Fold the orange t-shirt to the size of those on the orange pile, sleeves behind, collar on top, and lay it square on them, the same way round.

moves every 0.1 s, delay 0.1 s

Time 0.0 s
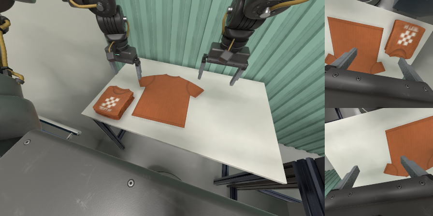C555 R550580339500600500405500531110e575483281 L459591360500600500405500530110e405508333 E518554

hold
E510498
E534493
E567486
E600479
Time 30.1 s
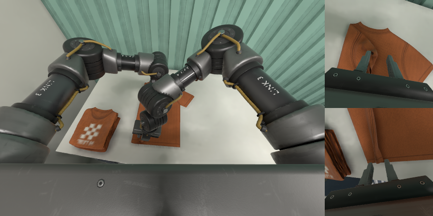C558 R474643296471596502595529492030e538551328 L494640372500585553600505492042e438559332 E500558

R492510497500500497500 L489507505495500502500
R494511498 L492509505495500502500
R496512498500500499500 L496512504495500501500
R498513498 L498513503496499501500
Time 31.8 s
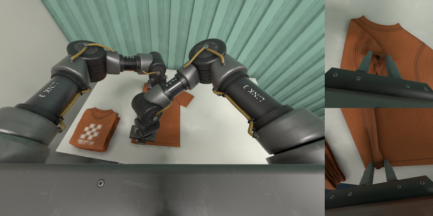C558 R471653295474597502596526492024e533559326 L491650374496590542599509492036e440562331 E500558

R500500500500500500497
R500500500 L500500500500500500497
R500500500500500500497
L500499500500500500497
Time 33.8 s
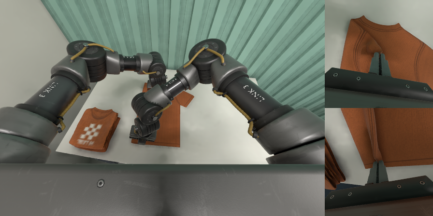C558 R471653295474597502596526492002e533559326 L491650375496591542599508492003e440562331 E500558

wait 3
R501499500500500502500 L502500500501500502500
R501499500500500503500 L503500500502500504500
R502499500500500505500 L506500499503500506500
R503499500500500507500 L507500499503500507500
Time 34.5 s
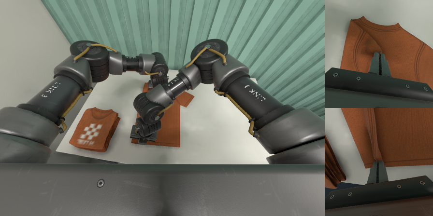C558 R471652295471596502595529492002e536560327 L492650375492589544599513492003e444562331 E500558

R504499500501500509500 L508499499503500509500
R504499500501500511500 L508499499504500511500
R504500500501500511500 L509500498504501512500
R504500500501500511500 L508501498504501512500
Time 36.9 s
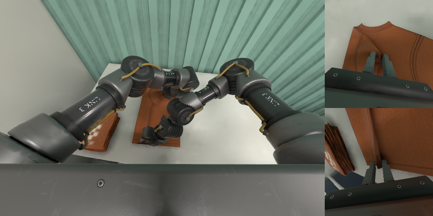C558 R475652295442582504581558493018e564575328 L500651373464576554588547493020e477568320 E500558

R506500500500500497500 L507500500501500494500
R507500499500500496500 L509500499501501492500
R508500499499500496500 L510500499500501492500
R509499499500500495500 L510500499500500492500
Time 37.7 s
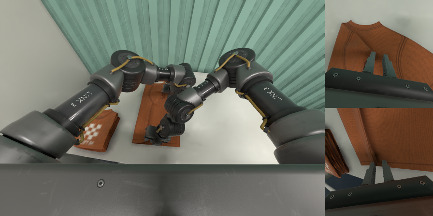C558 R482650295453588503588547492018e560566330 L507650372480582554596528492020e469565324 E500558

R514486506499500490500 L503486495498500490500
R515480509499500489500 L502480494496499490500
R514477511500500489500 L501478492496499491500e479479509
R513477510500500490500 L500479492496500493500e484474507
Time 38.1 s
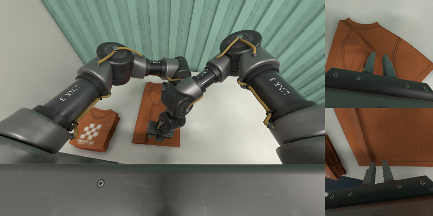C558 R488643298466594503594535492018e556551331 L509643370491586551599515492020e460559328 E500558

R511481508499500492500 L500483493496500495500e489475505
R508486506499500494500 L500487495497500496500e490483504
R505492504 L500492497498500498500e495492501
Le498496501
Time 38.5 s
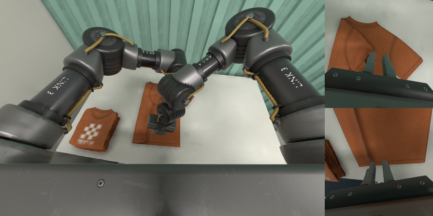C558 R491638301474596502596526492018e554543331 L508638368496588548599509492020e457553329 E500558

hold
hold
hold
R504499500500500499514 L497499498499500500510
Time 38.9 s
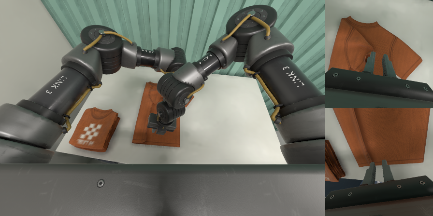C558 R491637301474597502596526492018e554542331 L508637368496588547599509492020e456551329 E500558

R510498500 L493498496499499499500
R516497499500500498500e508498500 L488497494498499499500e488492503
R521496499500500497500e511490500 L485496492497500499500e486486503
R526495500501500497500e513487499 L482494490496500499500e482483504
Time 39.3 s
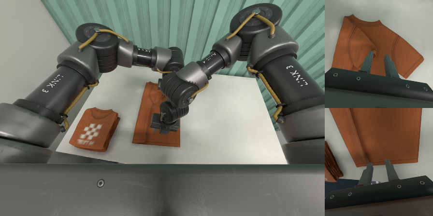C558 R497637301476597502597524492032e557540331 L504637365497589545599507492030e452549330 E500558

R530494501501500497500 L479494486496500499500e480484503
R535493502501500496500 L477493483495500499500e477480502
R538493504500500496500 L476494479494499499500e477485502
R540494506501500495500 L479494476493499499500e477488501
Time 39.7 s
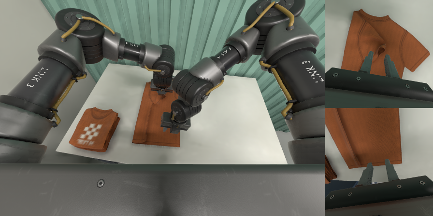C558 R510634302481598503598519492032e567535330 L495634359498592539600505492030e444542331 E500558

R539496507501500495500 L483496474493500499500e478493501
R537497508501500495500 L487497473493500499500e485491500
R537498510501500496500 L491498471492500499500e492487499
R539500514502500496500 L494500467492500499500e496487498
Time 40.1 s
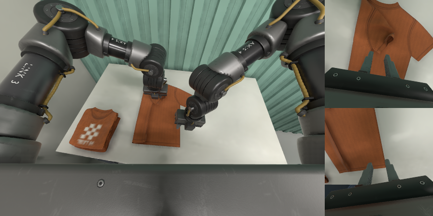C558 R524633304487599504599514492032e576532329 L490633350500595532600503492030e438539331 E500558

R540500518502500495500 L495500464492500499500
R540500522502501495500 L495500461492499500500
R537500526502501495500 L495500461491499499500
R532500529503500496500 L495500461491500499500
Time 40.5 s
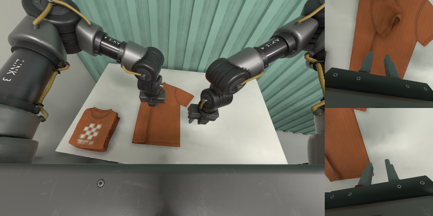C558 R541632314493599507599507492032e595530324 L488632333501598520600501492030e435536331 E500558

R526500532503500496500 L496500462492500500500
R518500534503500497500e512496494 L498501464493500500500
R510501537502500497500 L503502465493500500500
R503503542502500497500 L512503465493500500500
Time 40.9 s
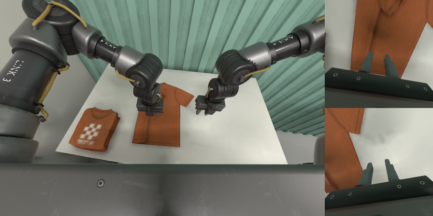C558 R549633327498599511600503492032e601530322 L487633319501599510600499492030e436537331 E500558

R499506548502500498500 L521506465493500501500
R498508551503500498500 L531508466493500501500
R498510553 L538510467494500501500
R496511549502500499500 L539511470495501500500
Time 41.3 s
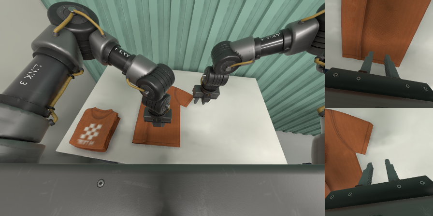C558 R549635344500599513600501492032e599532323 L496635306500600502600500493030e445540331 E500558

R495511542502500499500e481509508 L535512474496501500500e539512493
R494512531e483508507 L527512480497500500500
R494512523502500500500 L521512486498500500500
R495513516502500500500 L517513491
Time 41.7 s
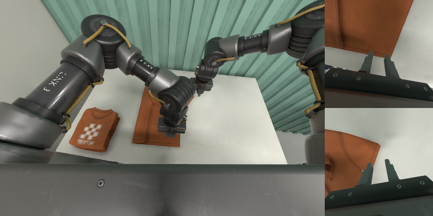C558 R547640360501599514600500493032e592536326 L509640297500600497600500492030e461545328 E500558

R496514512 L515514493499500500500
R495515510502500500500 L512515494499500500500
R495515508e494515503 L510515494
R495515506e497518502 L508515496
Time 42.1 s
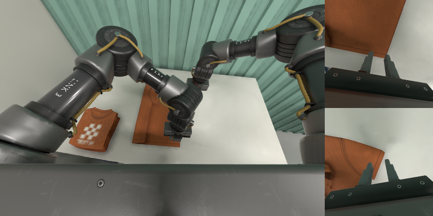C558 R545646365501599516600500492032e587542328 L515647294499600495600500492030e468552325 E500558

R496513504e498518502 L506514497e503518498
R497512503 L504512498
R497510502 L502510499
R498509501 L501509499
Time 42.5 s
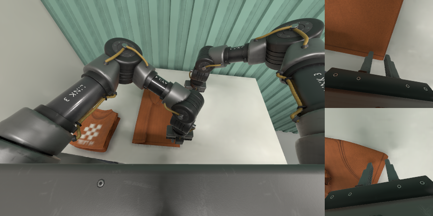C558 R544652366501599517600500492032e586548329 L517652293499600495600500492030e470558324 E500558

R499506500 L500506499
L500503500
hold
L500500500499500500500
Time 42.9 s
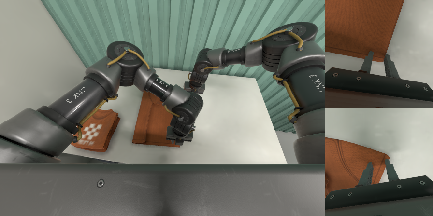C558 R543653366501599517600500492032e586550329 L517654293500600495600500492030e470559324 E500558

hold
hold
hold
R500502501 L498502500
R500504502 L496505500
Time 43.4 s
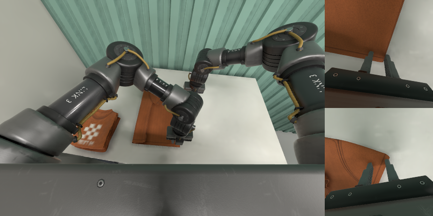C558 R543653367501599517600500492032e586550329 L517654293500600494600500492030e470560324 E500558

R500504502
L498502500
hold
hold
hold
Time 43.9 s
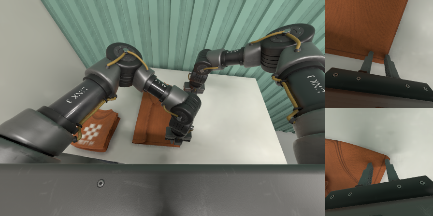C558 R543655367501599517600500493032e585551329 L516655293500600494600500492030e469561325 E500558

R500501500
R500502500 L500501500
R500503500 L500502500
R500503500 L500503500
R500503500
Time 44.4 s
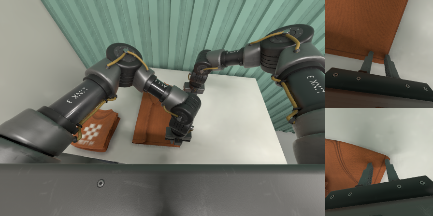C558 R544655367501599517600500492032e585551329 L516656293500600494600500492030e469561325 E500558

R500503500 L500502500
L500503500
hold
R500503501
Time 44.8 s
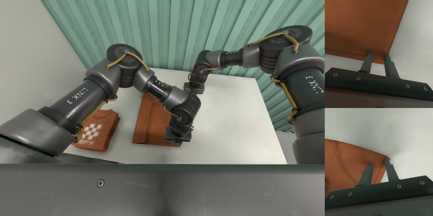C558 R544656368501599517600500492032e585552330 L516656293500600495600500492030e469561325 E500558

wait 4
R500503500500500500494 L500502500500500499494
hold
hold
R500503500500500500494 L500502500500500500494
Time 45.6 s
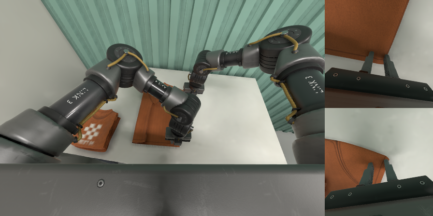C558 R544656368502599517600500492026e585552330 L516656293500600495600500492024e469561325 E500558

hold
R500503500500500500494 L501503500499500500494
hold
R500503500500500500495 L500502500500500500496
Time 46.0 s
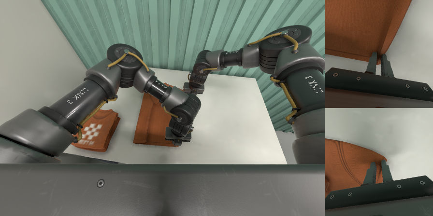C558 R544656368502599517600500492015e585552330 L516656293500600495600500492012e469561325 E500558

hold
R500503500500500500497 L500502500500500500497
hold
R500503500500500500497
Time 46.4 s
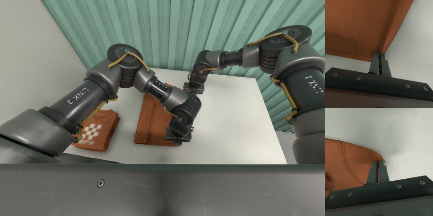C558 R544656368502598517600499492005e585552330 L516656293499600495600500492004e470561325 E500558

L500503500
hold
hold
L500502500
R500504500500500500504
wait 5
R500501500499500500500 L500502501499500499500
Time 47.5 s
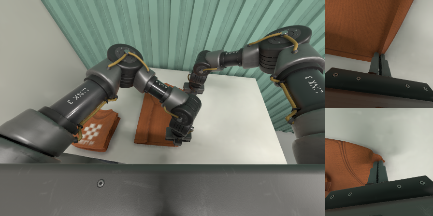C558 R544656368502598518600499492002e585552330 L516656293499600495600500492004e470561325 E500558

R499498500499501500500 L500501501499501498500
R498495500 L500499500
R497491500 L499498500500500498500
R496487500501500499500 L499496500500500498500
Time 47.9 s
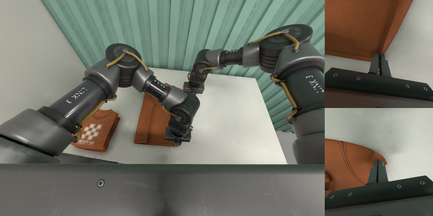C558 R543654367502599517600499491001e584550329 L516655293501600494600498491004e468561325 E500558

R494484501 L498494500501500497500
R491481501502500498500 L498493500501500496500
R489480501502500498500 L497493500501500496500
R486479501503500497500 L496492501500500495500
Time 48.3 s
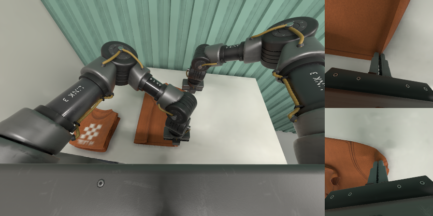C558 R540647368504598519600498491001e582546330 L515653293506600496599494491004e464560326 E500558

R486479502503500497500 L496492500500500495500
R490486500 L497495500
R496494500 L499498500
hold
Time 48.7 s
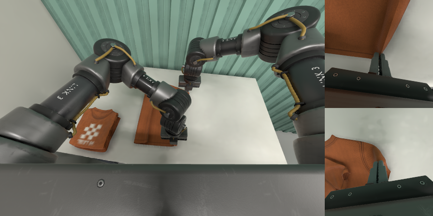C558 R536641368507597522599495491001e579542330 L514651293510599496599489491004e461559328 E500558

hold
hold
hold
hold
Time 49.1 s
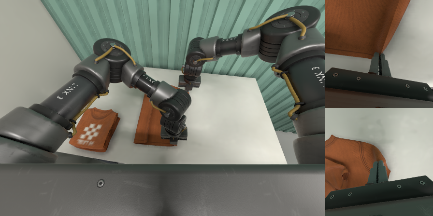C558 R536641368507597522599495491001e578542330 L514651293510599496599489491004e460559328 E500558

hold
hold
R491490501502499499500 L497496500501500497500
R481481501504499498500 L494492499501500494500
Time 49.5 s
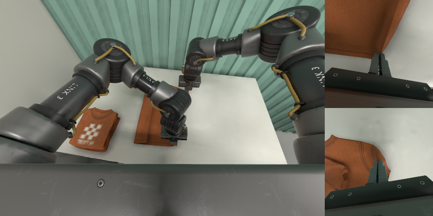C558 R536641368507597522599495491001e578542330 L514651293510599496599489491004e460559328 E500558

R474478502505499498500 L492491499501499493500
R473482502505500497500 L491493499501499493500
R474486502504500497500 L492495501501500493500
R474488502505500497500 L494496501500500493500
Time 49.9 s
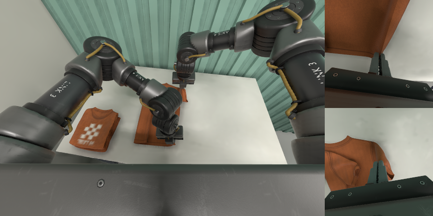C558 R525633369510595529599492491001e568537331 L511647293521598498597479491004e452559330 E500558

R472490503505499496500e465491498 L493497501500500493500
R471493502505499496500 L492497500500500493500
R470497502505499496500 L492499500500500492500
R472502502505500496500 L493501500499500492500
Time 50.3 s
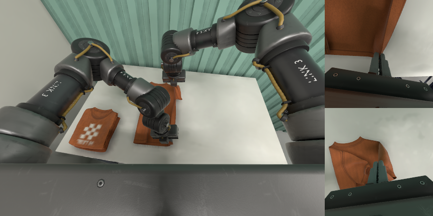C558 R514629370514592535599488492001e554535330 L508646294530595498595470491004e441561331 E500558

R474507502505499495500 L493502500499500492500
R475509502505499495500 L493502501499500492500
R474510502505499495500 L493503501500500493500
R476511502504499496500 L494503500500500494500
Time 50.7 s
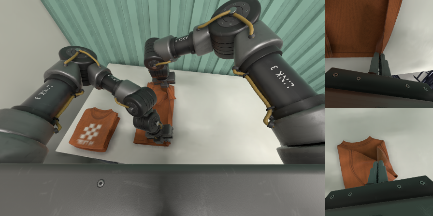C558 R503633371520589541598482492001e538539328 L505647294540592497591460492004e428567330 E500558

R478514501504499496500 L495504500500500495500
R480516501503499496500 L495505501499500496500
R481517501503499497500 L495506501499500496500
R483517502503500498500 L495505500500500496500
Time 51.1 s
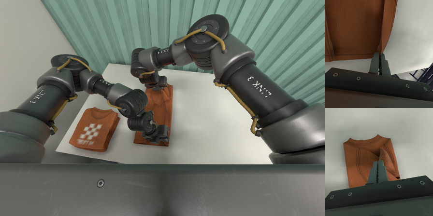C558 R496638372524586545597477492001e529545325 L503649294545589496589455492004e421571329 E500558

R485517501502500498500e482525492 L496505500500500497500e489508495
R487515501e487526493 L497505500500500497500e488508494
R489514501501499499500e492526494 L497505500
R493511501e497526497 L497505500500500498500
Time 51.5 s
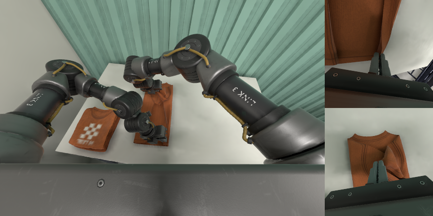C558 R490644372526585547597475492001e521554321 L502651294549587496587451492004e415575327 E500558

R494511500501500499500e498525496 L498504500
R496509500501500499500e498521496 L499503500500500499500
R497506500e500514497 L500502500
R499505500e499510498
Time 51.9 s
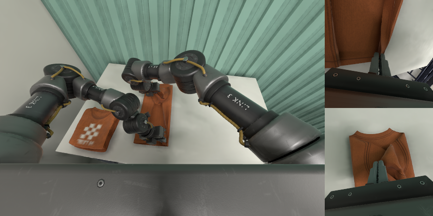C558 R487649372526584548596474492001e519565319 L501652294550587496586450492004e412578325 E500558

Re499505499
L499500500
hold
L500500500
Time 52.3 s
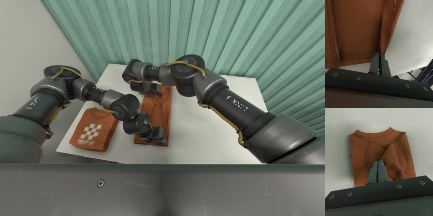C558 R487650372526584548596474492001e519566319 L500653294550587496586450492004e411579325 E500558

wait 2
R498499500500500501500
R495497500501501503500
R493496500501501505500
R491495500501500506500
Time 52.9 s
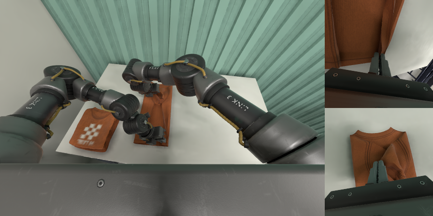C558 R486649372525584548597477491001e520565320 L501653294550587496586450492004e411579325 E500558

R490496501501499507500
R490497501502500507500
R490499501502500507500
R489501501502500506500
